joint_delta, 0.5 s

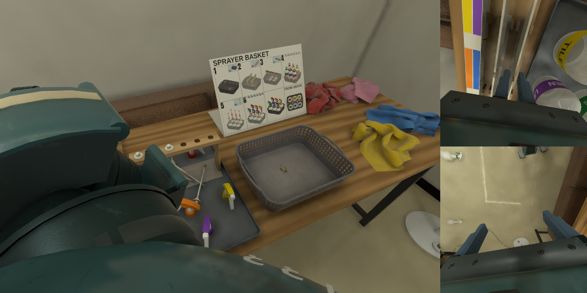R joints -18 123 23 120 -61 76 -142, 363 -315 1119, 0 0 -100, 0 100 0, 110. L joints 111 130 -114 65 -99 78 -77, 2 745 876, -1 0 -100, -27 -96 0, 17. Torso joints 451. Base. Head 50 45. Camera 82 62 1381, 45 54 -71, 77 -64 0

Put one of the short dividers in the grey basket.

L516496470485502480491483 B500500500
